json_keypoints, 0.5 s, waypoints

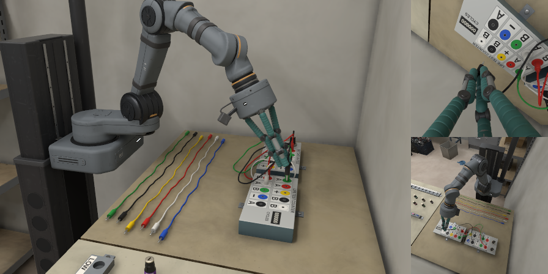R 658 -143 967, 50 -13 -85, -83 20 -52, 8. Base. Camera 670 -971 1340, -23 90 -36, 97 25 1
{"arm": {"points": [597.5, -128.3, 1069.4, 669.8, -146.3, 974.3, 646.4, -140.7, 959.6]}, "base": [0.0, 0.0, 0.000]}

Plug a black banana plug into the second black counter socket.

{"arm": {"points": [596.9, -129.1, 1033.5, 666.2, -144.5, 936.1, 649.6, -140.3, 925.8]}}
